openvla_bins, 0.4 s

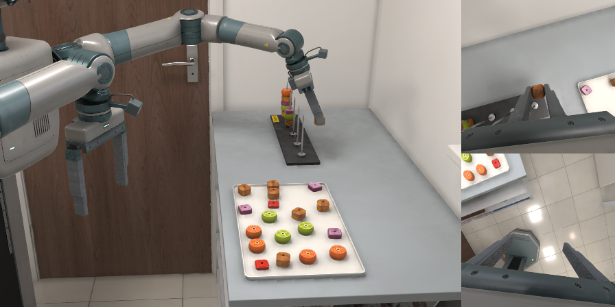R -260 81 1207, 0 91 41, -41 37 -83, 128. L 280 -110 1870, 41 85 34, -7 40 -91, 32. Base. Camera 1644, 0 -91 -41

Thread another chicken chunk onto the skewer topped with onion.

128 128 128 128 128 128 255 117 84 187 130 120 124 59 128 128 128
